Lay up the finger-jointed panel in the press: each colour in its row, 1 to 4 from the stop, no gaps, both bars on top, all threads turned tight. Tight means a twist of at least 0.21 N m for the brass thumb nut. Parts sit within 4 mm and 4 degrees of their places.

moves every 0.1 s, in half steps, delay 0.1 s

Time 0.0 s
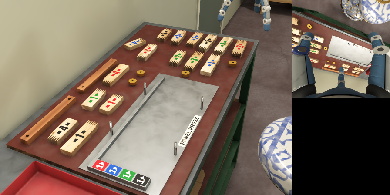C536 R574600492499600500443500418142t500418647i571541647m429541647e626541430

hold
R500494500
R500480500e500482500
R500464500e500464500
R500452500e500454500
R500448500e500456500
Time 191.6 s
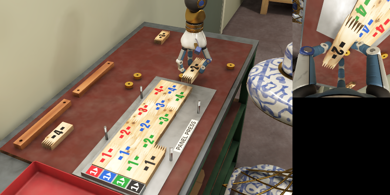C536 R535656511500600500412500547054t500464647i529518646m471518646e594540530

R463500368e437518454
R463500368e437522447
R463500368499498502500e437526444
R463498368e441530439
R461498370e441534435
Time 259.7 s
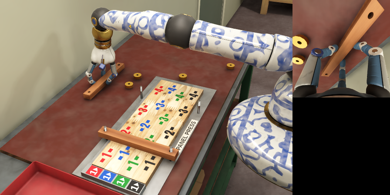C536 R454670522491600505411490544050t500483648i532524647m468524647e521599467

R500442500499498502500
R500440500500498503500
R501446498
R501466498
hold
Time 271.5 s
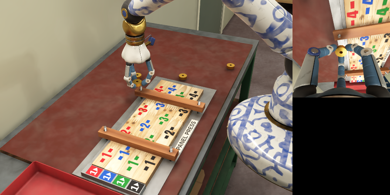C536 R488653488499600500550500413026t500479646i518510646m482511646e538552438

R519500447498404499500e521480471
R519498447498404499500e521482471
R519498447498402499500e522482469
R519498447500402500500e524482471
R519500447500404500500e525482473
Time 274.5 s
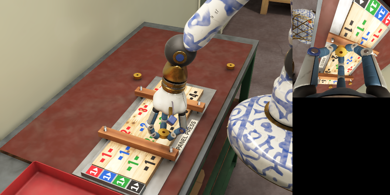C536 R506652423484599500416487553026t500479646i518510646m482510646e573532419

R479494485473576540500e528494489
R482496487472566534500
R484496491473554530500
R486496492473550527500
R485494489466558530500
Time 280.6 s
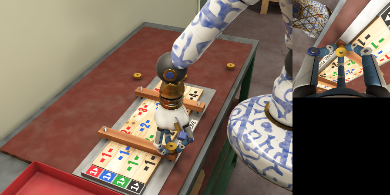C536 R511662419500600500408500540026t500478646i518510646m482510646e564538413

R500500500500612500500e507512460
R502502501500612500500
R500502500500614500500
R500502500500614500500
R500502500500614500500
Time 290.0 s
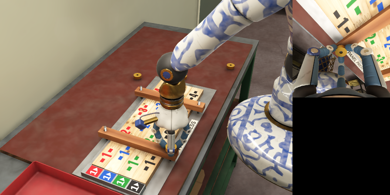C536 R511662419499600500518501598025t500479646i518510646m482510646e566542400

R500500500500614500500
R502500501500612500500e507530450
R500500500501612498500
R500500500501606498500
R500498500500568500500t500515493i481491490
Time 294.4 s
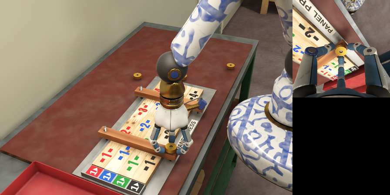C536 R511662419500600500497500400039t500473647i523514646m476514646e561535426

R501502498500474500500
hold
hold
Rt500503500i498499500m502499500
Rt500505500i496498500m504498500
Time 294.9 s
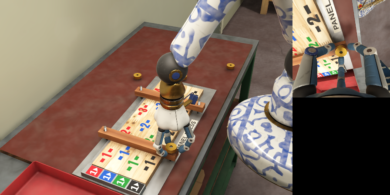C536 R511662419500600500526500404039t500473647i523514646m476514646e561536428

Rt500505500m504498500
Rt500505500i496498500m504498500
Rt500501500i496498500m504498500
Rt500504498i497498498m504498498
Rt500510495i490494494m511494494
Rt500516492i483490490m518490490
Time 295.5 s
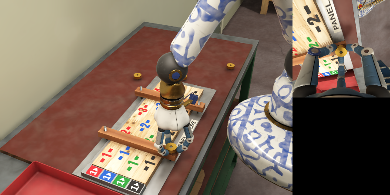C536 R511662419500600500526500403028t500478647i519511646m481511647e561536428

R500498500500508500500t500516492i482490490m518489489
R500498500500546500500t500515493m518489490
R500498500500586500500i483490491
R500498500500608500500e509500472
R500498500500614500500
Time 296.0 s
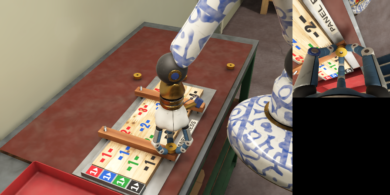C536 R511662419500600500495500400025t500480646i518510645m482511645e561536426

R500498500500614500500
R500498500500614500500
R500498500500614500500
R500498500500614500500
R500498500500614500500e508506466
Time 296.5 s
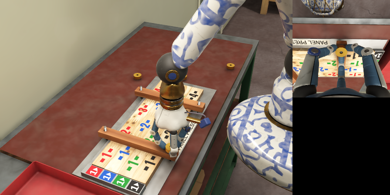C536 R511662419500600500412500453025t500480646i518510645m483511645e562537419

R500498500500614500500
R500498500500614500500m516488490
R499498502500614500500
R500498500500612500500
R500498500500612500500e510512460
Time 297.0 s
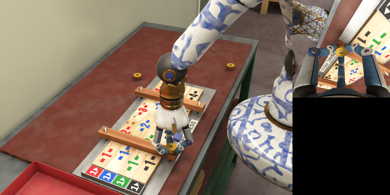C536 R511662419500600499414500551025t500479646i518510645m482510645e564538411

R500498500500614500500
R500498500503614500500
R502498501501614498500
R502498501500606500500
R500498503500568500500
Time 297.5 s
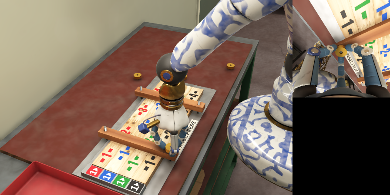C536 R511662419500600500499500600025t500480646i518510645m482510645e566542401

R500498500502526501500
hold
hold
Rt500512495i487493493m513491493
Rt500504498i495497498m505497498
Rt500499500i501500500m499500500
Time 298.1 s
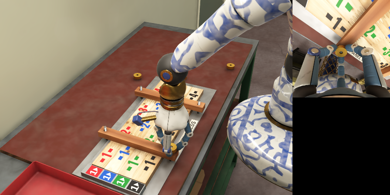C536 R511662419499600500529500596027t500479646i518511645m481511646e566544398

Rt500499500i501500500m499501500
Rt500499500i501501500m499501500
Rt500498500i502501500m499501500
Rt500494500i505503500m495503500
Rt500494500i505503500
hold
Rt500498500i503501500m498501500
R502496501i502501501
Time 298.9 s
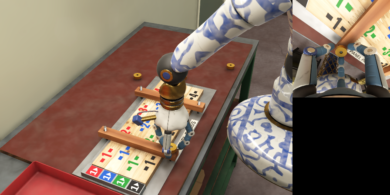C536 R511662419499600500529500596040t500472646i524514646m476514646e567543398

R502486501
R500474500
R500466500
R499464502
R500476500
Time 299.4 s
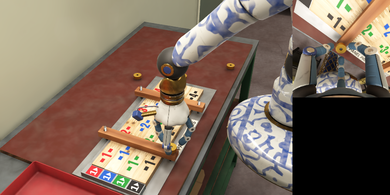C536 R511658419499600500529500596044t500470646i526515647m475515646e570541399

R500490500m499500501
hold
hold
R490500545498478499500e477500518
R479502589498454499500
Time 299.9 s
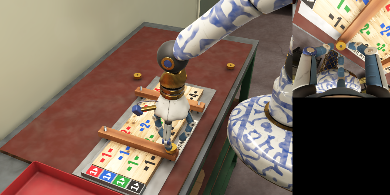C536 R511654419499600500529500596044t500470646i526515647m474515647e571540400

R472504619500440500500
R473502621500436500500
R472502623502434501500
R471502625502434501500
R471502625500434500500
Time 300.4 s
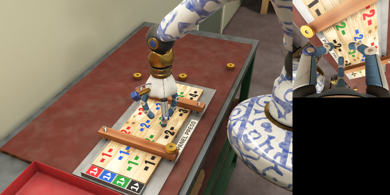C536 R505655447499600500479500598044t500470646i526515647m474515647e558540415

R473502624500434500500
R472502626502434501500
R472502626502434501500e457526572
R472502623502434501500e459532576
R472504623499434502500e464536583
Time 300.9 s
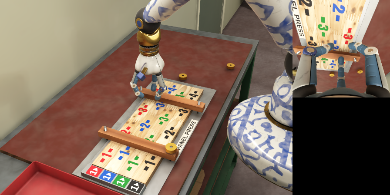C536 R497656480500600500428500569044t500470646i526515647m474515647e545545435

R473502624499434502500
R471502625502434501500
R472502623502434501500
R473504621500436503500
R475502615500440503500
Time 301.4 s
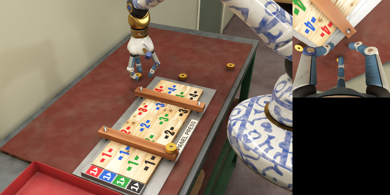C536 R491656509500600500402501522044t500470646i526515647m474515647e537557458

R477502599502448501500
R485502561502468501500
hold
hold
R498498496502500501500
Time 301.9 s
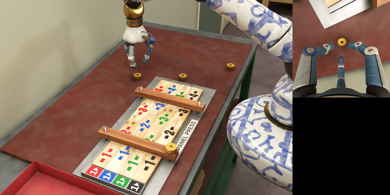C536 R486657533500600500402500480044t500470646i526515647m474515647e536568474

hold
hold
hold
R498500499
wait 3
R500528500
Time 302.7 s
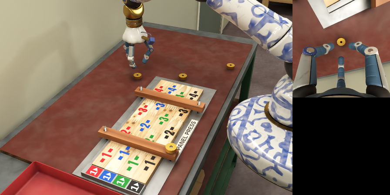C536 R485657532500600500402500480044t500470646i526515647m474515647e536568474

R500556500
R500562500
R502548501
R502538501
R500532500
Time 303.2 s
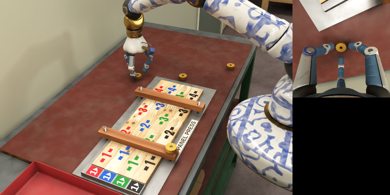C536 R485668532500600500402500480044t500470646i526515647m474515647e534573476

R500518500
R500506500
hold
hold
Rt500502500i497499500m503499500
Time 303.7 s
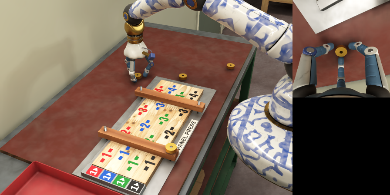C536 R485673532500600500402500480044t500470646i526515647m474515647e533575476

Rt500508500i492496500m505498500
Rt500510501i491495500m505497500
Rt500504501i495497500m505497500
Rt500501500i497498500m505497500
Rt500503499i497497499m503499499
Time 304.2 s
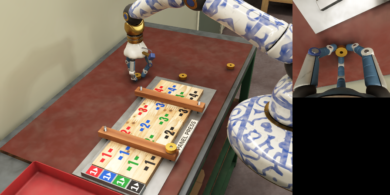C536 R485673532500600500402500480030t500478647i519512647m479512647e533575476

Rt500507497i493495497m506497497
Rt500508497i491494496m507496496
R500496500
R500480500m506496497
R500462500e503484490
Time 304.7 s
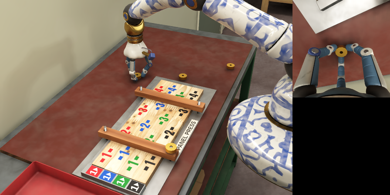C536 R485672532500600500402500480027t500479647i518511647m481511646e533575476

R501442498500498500500
R500428500
R500428500t500508497i491493495m507496497
R500440500t500509496i490493494m509495496
R500466500i489492494
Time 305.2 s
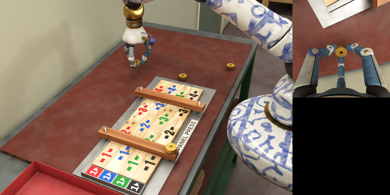C536 R485656532500600501402500479027t500479647i518511647m481511646e536568474

R500486500
hold
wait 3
R502500501
hold
hold
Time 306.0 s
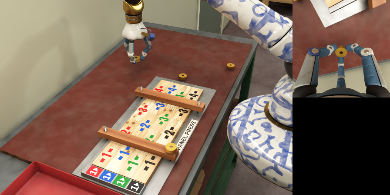C536 R485653532500600500402500479026t500479646i518511646m481511646e536567473

R500500500
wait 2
R489498457500464500500
R478498415500428500500
R474496387500408500500
R472498383500402500500
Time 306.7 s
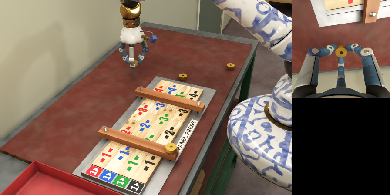C536 R482654521500600501414500449026t500479646i518511646m481510646e537563469

R470498382500398500500e507466450
R470498382500398500500e504472454
R472498380498398499500e505478459
R472498383498398499500
R472496383500398500500t500509496i491492495
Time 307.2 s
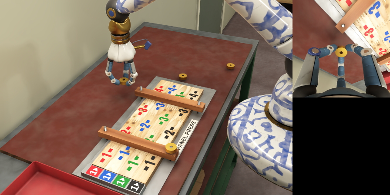C536 R475653493500600501480501402026t500479646i518511646m481510646e539554457

R470496382500400500500
R470496382498400499500
R470498382498400499500
R472500383499398502500
R473502388499404502500
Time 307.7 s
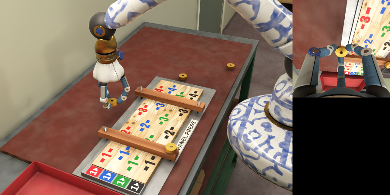C536 R467653459500600501572500431026t500479646i518511646m481511646e538553450

R480518416499428502500e482518474
R488534449498456499500e481520481
R494526478e488514493
R499510494499494502500t500508497i492492496m507496497
R502500501499500502500t500506498i494493497m505497498
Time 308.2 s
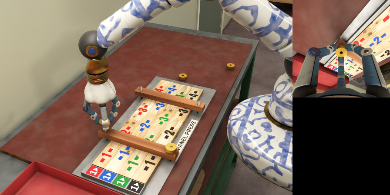C536 R463658443500600500596500471026t500479646i518511646m481511646e534557445

hold
Ri493494496
R500502500t500507497
R500504500
R500510500
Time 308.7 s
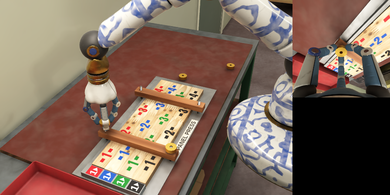C536 R463658443500600500596500471027t500479647i518510646m481511646e534557445

R500512500
R500508500
hold
hold
R500506500500546500500
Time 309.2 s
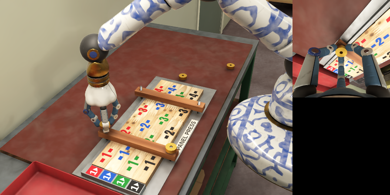C536 R463660443500600500596500471027t500479646i518510646m481511646e534557445

R502512501500590500500
R502510501501612498500
R502504501501614498500t500508497i491493496m507495497
R502500501500614500500t500509496i490492495m509494496
R500500500500612500500e499502464
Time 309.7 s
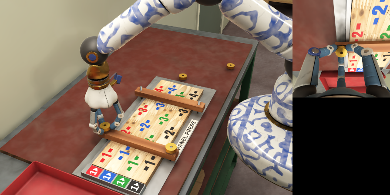C536 R463662443500600500544500410027t500480646i518511646m481511646e533558440

R500500500500612500500
R501500498501614498500
R500500500500614500500
R500500500500614500500
R500500500500614500500
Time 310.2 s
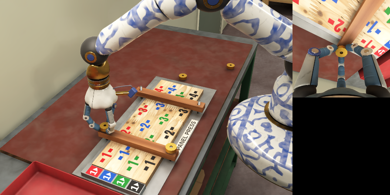C536 R463662443499600500446500416026t500480646i518510646m481511646e533559432

R500500500500612500500e497510463
R500500500500612500500
R500500500500614500500
R500500500500614500500
R500500500500614500500i488493495
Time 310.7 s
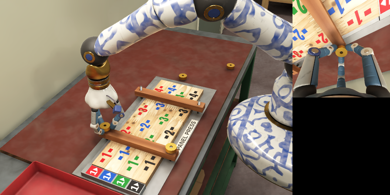C536 R463662443499600500400499503026t500479646i518510646m481511646e532561424

R500500500500614500500
R500500500500612500500e496518468
R499502502500612500500
R499500502500614500500
R499500502500614500500
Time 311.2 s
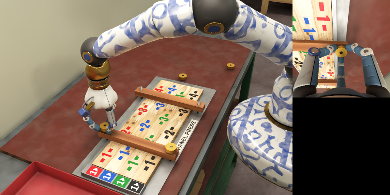C536 R463662443499600500441499581026t500479646i518510646m481511646e532565416

R499502502500614500500
R500500500500614500500e497524470
R500500500500614500500
R500502500500612500500
R500500503500612500500
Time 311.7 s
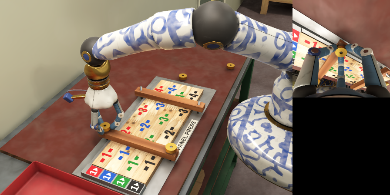C536 R462662443499600500548501587026t500479646i517511646m481510646e531570409

R500500503501614498500
R502500501501614498500e495526476
R502502501500614500500
R500500500500606500500
R500500500500568500500
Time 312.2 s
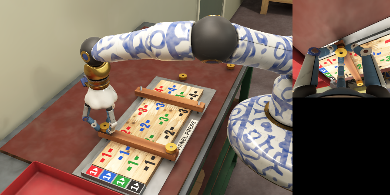C536 R462662443499600500600501505026t500479646i517511646m481510646e530575404

R499500502500526500500
Rt500508497i492493495m507495497
Rt500507498i494494497m505496498
R500502500t500505498i495495497m505497498
Rt500502499i498498499m502499499
Rt500499500i500500501m500501500
Rt500499500i501500500m499501500
Rt500498500i501501500m498501500
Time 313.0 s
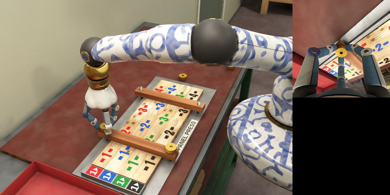C536 R462662443499600500599501484029t500478646i518512647m479512647e530576403

Rt500497500i502501500m498501500
Rt500496500i504502500m497502500
Ri504502500m498501500
hold
hold
R500498500500494500500
